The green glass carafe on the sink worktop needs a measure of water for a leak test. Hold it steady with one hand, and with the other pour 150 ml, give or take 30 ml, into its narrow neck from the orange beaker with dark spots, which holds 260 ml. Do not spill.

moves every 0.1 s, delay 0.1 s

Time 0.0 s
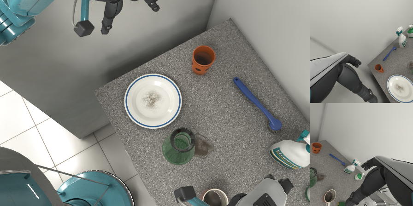C573 R542643248500600500587500550096t515488623i521606624m504606625e523612164 L487637338500600500413500450096t515512623i521394624m504394625e420642341

hold
R500501500 L500501500
R500506500e500506500 L500506500e500506500
R500512500e500513500 L500512500e500512500
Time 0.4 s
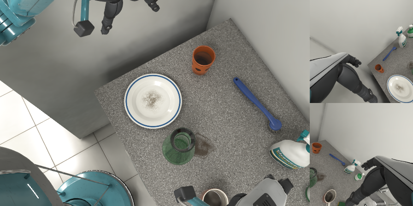C573 R542643248500600500587500550096t515488623i521606624m504606625e523612164 L487637338500600500413500450096t515512623i521394624m504394625e420643341

R500517500e500519500 L500517500e501517500
R501521500e500521500 L500521500e500520501
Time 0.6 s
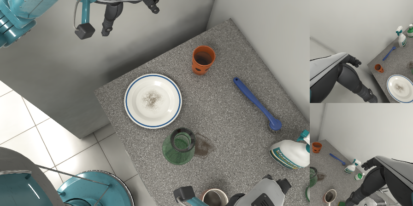C573 R541646248500600500587500550096t515488623i521606624m504606625e523614164 L487640338500600500413500450096t515512623i521394624m504394625e420645341

R500526500e501525500 L500526500e499524501
R500528500e501527500 L500528501e498526501
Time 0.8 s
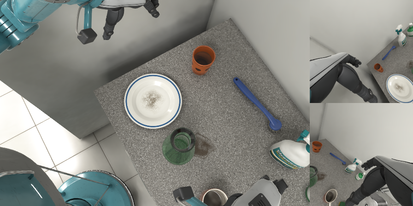C573 R542650248500600500587500550096t515488623i521606624m504606625e523619164 L487644338500600500413500450096t515512623i521394624m504394625e420649341

R500525500e501525500 L500525501e499524501
R500524500e501524500 L500524500e500523501
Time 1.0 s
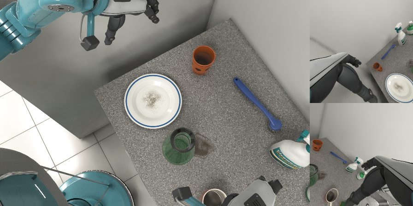C573 R542658248500600500587500550096t515488623i521606624m504606625e523627164 L487652338500600500413500450096t515512623i521394624m504394625e419657342

R500523500e501523500 L500523500e500522501
R500523500e501523500 L500523500e500522501
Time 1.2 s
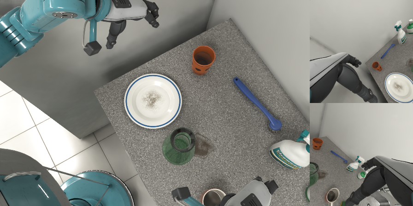C573 R542661248500600500587500550096t515488623i521606624m504606625e523630164 L488655339500600500413500450096t515512623i521394624m504394625e419660342

R500521500e501522501 L500520500e501520501
R500521500e501522500 L500521500e500520502
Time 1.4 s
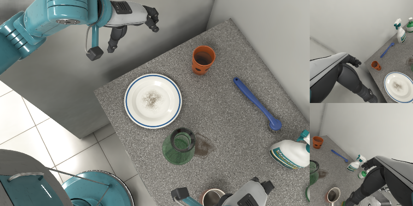C573 R542666248500600500587500550096t515488623i521606624m504606625e524634164 L488660339500600500413500450096t515512623i521394624m504394625e419665342

R500520500e501521501 L500520500e501519502
R500520500e502521501 L500521500e501520502
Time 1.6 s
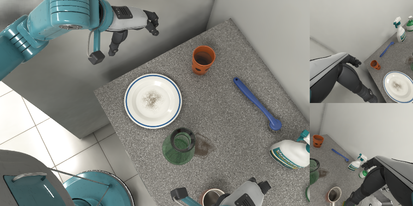C573 R542671248500600500587500550096t515488623i521606624m504606625e524639164 L488664339500600500413500450096t515512623i521394624m504394625e419669342

R500522500e502522500 L501522500e500521502
R500521500e502522501 L500521500e501520502
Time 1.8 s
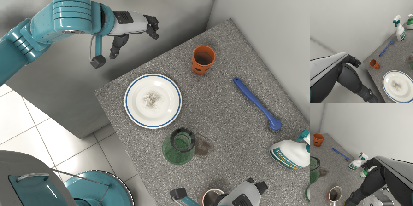C573 R542675248500600500587500550096t515488623i521606624m504606625e524644164 L488669339500600500413500450096t515512623i521394624m504394625e419673343

R500521500e502522501 L500521500e501520503
R500522500e502523501 L500522500e500521503
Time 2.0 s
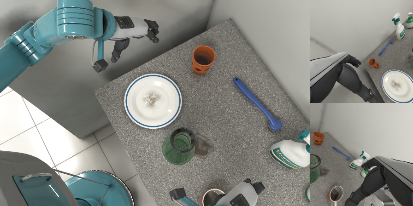C573 R542680248500600500587500550096t515488623i521606624m504606625e524648164 L488673338500600500413500450096t515512623i521394624m504394625e419678343

R500522501e502523501 L500523501e500521503
R500501502 L499501501
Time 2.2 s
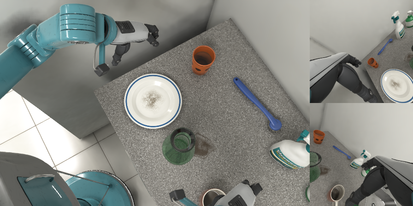C573 R542682248500600500587500550096t515488623i521606624m504606625e525651164 L488676338500600500413500450096t515512623i521394624m504394625e420680344

R500505501
hold
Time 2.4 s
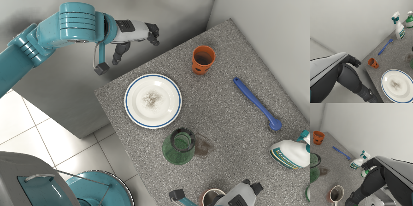C573 R542682248500600500587500550096t515488623i521606624m504606625e525651164 L488676338500600500413500450096t515512623i521394624m504394625e420680344

hold
hold
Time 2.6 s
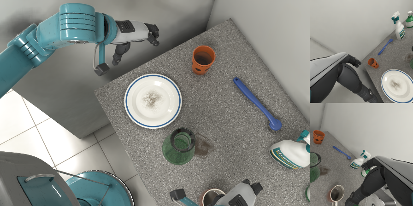C573 R542683248500600500587500550096t515488623i521606624m504606625e525651164 L488676338500600500413500450096t515512623i521394624m504394625e419680344

R499502502502500501500 L506504501498498500500e501498501
R498504504505500503500 L514508501495496499500e502495502
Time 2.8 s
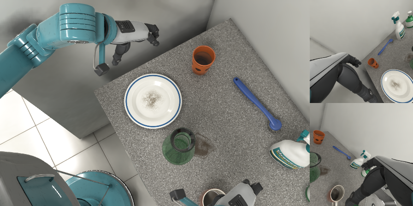C573 R542683248500600500587500550096t515488623i521606624m504606625e525651164 L488676338500600500413500450096t515512623i521394624m504394625e419680344

R498509507509500505500 L525512503491493498500e503494502
R498513510512500507500 L533518506488490496500e506499498
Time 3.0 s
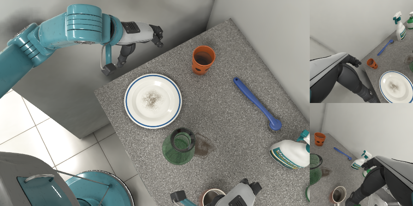C573 R541684249496600507587500550096t515488623i521606624m504606625e524654162 L494679338501600493416497445096t515512623i521394624m504394625e420678344

R497517513516500509500 L538526511485488492500
R497519513519501511500 L538532515484486489500
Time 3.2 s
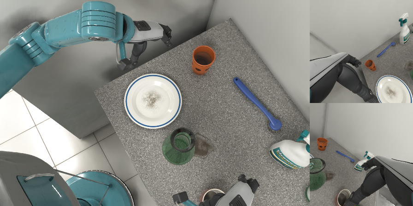C573 R540687252492599514587500550096t515488623i521606624m504606625e524655161 L499682339505599486420495441096t515512623i521394624m504394625e421678344

R497521511521501511500 L533536522485486486500
R495520512521501511500 L527537529487486483500
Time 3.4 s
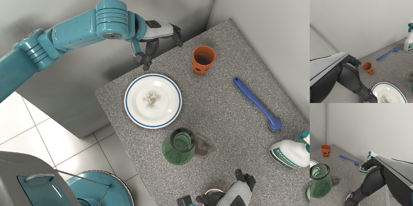C573 R540691255484594528587500549096t515488623i521606624m504606625e523660158 L508689342514596476426494433096t515512623i521394624m504394625e422682341

R493520512521500512500 L520538534489486481500
R493519512520501511500 L516539535489485480500
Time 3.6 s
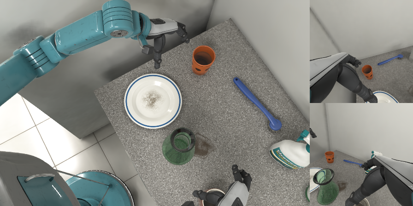C573 R538695259475585546587500549096t515488623i521606624m504606625e520667152 L514698350532589468434497425096t515512623i521394624m504394625e419690338

R494520510520501511500 L514539535490485479500
R493519509520501511500 L512539535491485479500
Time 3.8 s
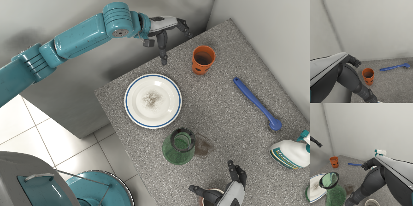C573 R536698261470578554587500549096t515488623i521606624m504606625e519669151 L517704355544583466440499420096t515512623i521394624m504394625e417693337

R492519508520501511500 L512539534492485480500
R491518508519501510500 L513538530492486482500
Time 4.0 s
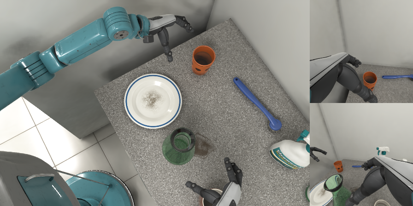C573 R535702263465567565588500548096t515488623i521606624m504606625e516674149 L520711363559573466448502415096t515512623i521394624m504394625e414699334

R493516506517501509500 L514533523492487485500
R493512505514501508500 L513526517493489488500
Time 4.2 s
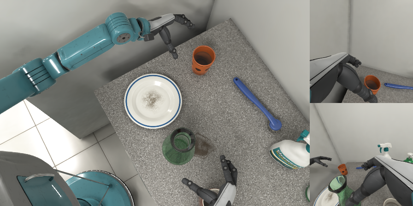C573 R532706265460553575588500547096t515488623i521606624m504606625e513681147 L524720370572561469459502409096t515512623i521394624m504394625e416703329

R495509503510501506500 L511518511495492491500
R496506502506501503500 L507512506496494494500
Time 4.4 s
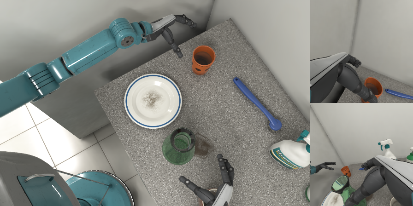C573 R531707266458546579588500547096t515488623i521606624m504606625e512682147 L526723372577556470463501407096t515512623i521394624m504394625e417704327

R498503501503501501500 L504507502
hold
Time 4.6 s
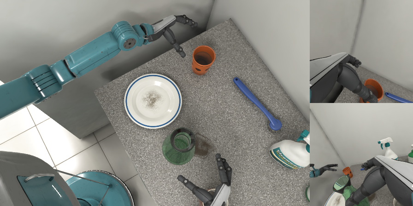C573 R531708266458542580589500546096t515488623i521606624m504606625e511685147 L528725373580553472467500406096t515512623i521394624m504394625e419704326

hold
hold
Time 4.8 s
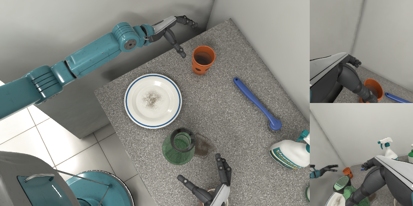C573 R531708266458542581589500546096t515488623i521606624m504606625e510685147 L528725373580553472467500406096t515512623i521394624m504394625e419704325

R500503500 L500502500
R500509500e500510501 L500509500e502510497
R501518500e498523501 L500518500e504521494
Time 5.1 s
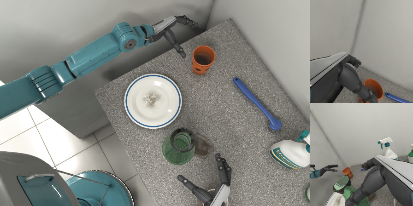C573 R531708267459542581589500546096t515488623i521606624m504606625e510685147 L528725373580553472467500406096t515512623i521394624m504394625e419704325

R501525501500500501500e497531501 L500526500e504528493
R500526501e497531501 L501527501e504527494
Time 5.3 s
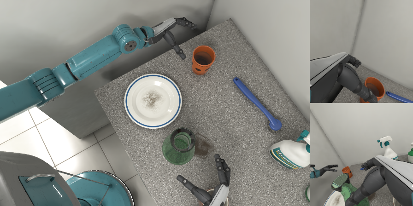C573 R531712266459542581589500546096t515488623i521606624m504606625e510690147 L528729373580553472467500406096t515512623i521394624m504394625e420708324

R500524500e497530501 L500525501e504526495
R500522500e497529500 L500522500e503526496
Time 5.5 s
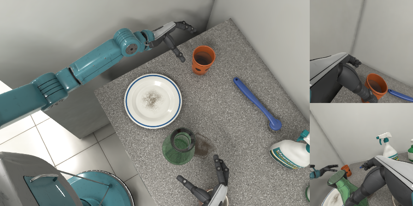C573 R531719267458542581589500546096t515488623i521606624m504606625e509700147 L528736373580553472467500406096t515512623i521394624m504394625e422717322

R500519500e498528500 L500518499e503526496
R500512500e499524500 L500512500e503524496
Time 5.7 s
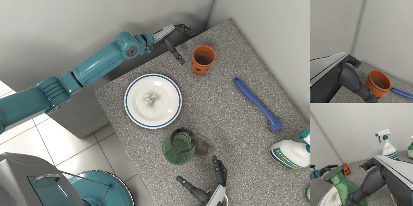C573 R531723267458542581589500546096t515488623i521606624m504606625e508703147 L528740373580553472467500406096t515512623i521394624m504394625e422719322

Re499514500 L500504500e503513497
L500499500
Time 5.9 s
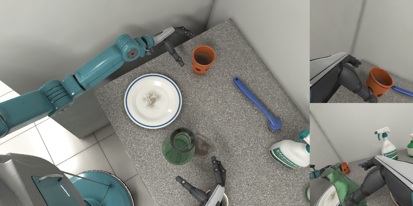C573 R531726267458542581589500546096t515488623i521606624m504606625e508708147 L528743373580553472467500406096t515512623i521394624m504394625e422725321

hold
hold
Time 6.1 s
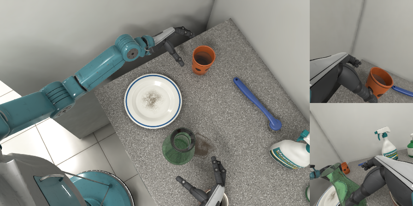C573 R531725267458542581589500546096t515488623i521606624m504606625e508709147 L528742373580553472467500406096t515512623i521394624m504394625e423726321

R500501500
Rt500501501i500499501m500498500 Lt500499500i500501500m500502500
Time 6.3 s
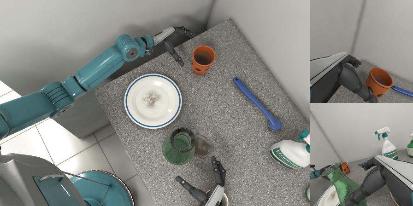C573 R531725267458542581589500546096t515488623i521606624m504606625e508709147 L528742373580553472467500406096t515512623i521394624m504394625e423725321

R499502499502501500500t500505501i500495501m500495500 L498502500500499498500t500496501i500505501m500505500
R498505497504502502500i500495501m500495500 L497504500499497496500i500505501m500505500
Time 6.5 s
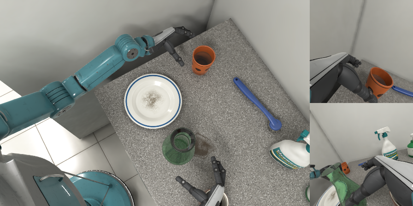C573 R531725267458542581589500546096t515488623i521605624m504606625e508709147 L528742373580553472467500406096t515512623i521395624m504394625e423725321

R496510495508505504500t500504501i500496501m500495500 L498507499498494494500t500494501i500504501m500501500
R495513493511507505500t500507501i500496501m500499500 L501509497497492492500t500498500i500501500m500502500e497508489
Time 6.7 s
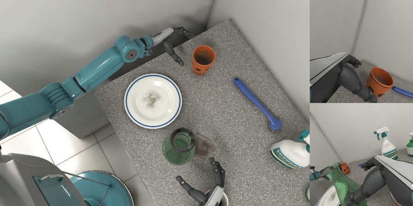C573 R530727266459538583590500544094t515492624i521601625m504602625e505712146 L527743373583549474470500405095t515509624i521399625m504398625e422727318

R491515502511506504500t500502500i500499500m500498500 L510513493498494493500t500499500e504503491
R489514516508504503500m500499500 L520513491e515496494
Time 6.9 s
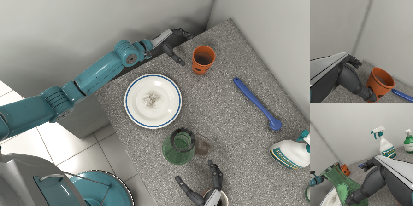C573 R529729265462531587592500540090t515494624i521599626m504600625e502715145 L528745373586545477474500403092t515506624i521400625m504398625e422728317

R488513527504503502500 L525513491
R488510530 L524512491
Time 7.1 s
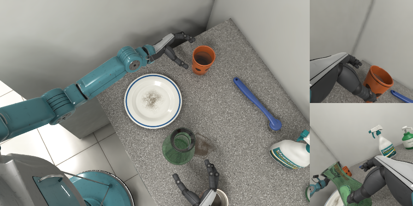C573 R527731268464525590593499537089t515496624i521599626m504600625e497721148 L532747371588542478476500403092t515507624i521400625m504400625e424728316

R488508529 L520509491
R490507526 L518508492
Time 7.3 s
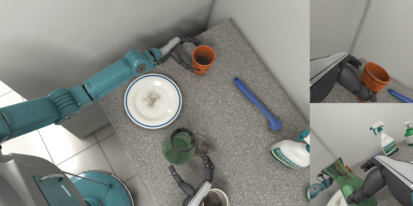C573 R525733274465523591593500536089t515495624i521599625m504600625e493727154 L537750369588542478476500403092t515507624i521400625m504400625e429725315

R491507523 L515507494
R492506520 L510506497
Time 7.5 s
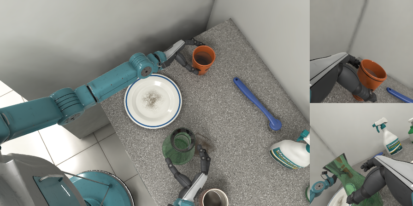C573 R522735280465523591593500536090t515495624i521599625m504600625e491731160 L541751367588542478476500403092t515507624i521400625m504400625e432723315

R493504516 L504503498
R495503511
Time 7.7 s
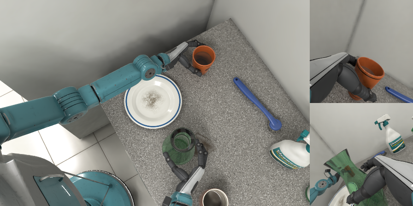C573 R520736285465523591593500536090t515495624i521599625m504600625e489733166 L543753366588542478476500403092t515507624i521400625m504400625e435721315

R498502506
hold
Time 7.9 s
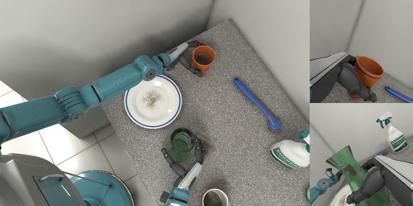C573 R520737287465523591593500536090t515495624i521599625m504600625e488734167 L543753366588542478476500403092t515507624i521400625m504400625e435721315

hold
Rt500503500i500498500m500498500 L500500500t500497500i500502500m500502500
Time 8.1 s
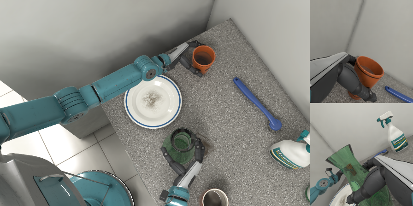C573 R519737287465523591593500536089t515495624i521599625m504599625e488734168 L543753366588542478476500403092t515507624i521400625m504400625e435721315

Rt500506500i500495500m500495500 Lt500494500i500506500m500505500
Rt500506500m500495500 Lt500494500m500505500
Rt500506500i500496500m500495500 Lt500494500i500505500m500505500
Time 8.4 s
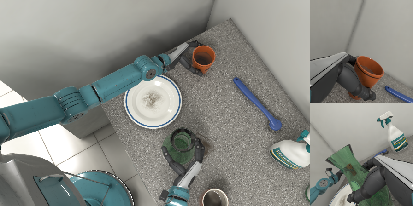C573 R519737287465523591593500536082t516499624i521595626m504596625e488734168 L543753366588542478476500403084t516502624i521404625m504403625e435721315

Rt500506500i500496500m500495500 Lt500494500i500505500m500505500
Rt500506500i500496500m500495500 Lt499494500i500506500m500505500
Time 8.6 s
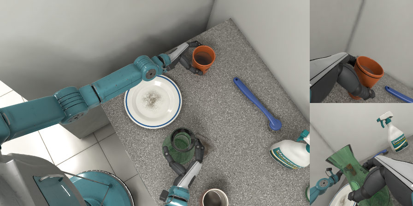C573 R519737287465523591593500536075t516503624i521593625m504593625e488734168 L543753366588542478476500403076t516498624i521408625m504407625e435721315

Rt500506500i500496500m499500500 Lt500494500i500506500m500505500
Rt499500500i500495500m500501500 Lt500499500i500506500m500505500
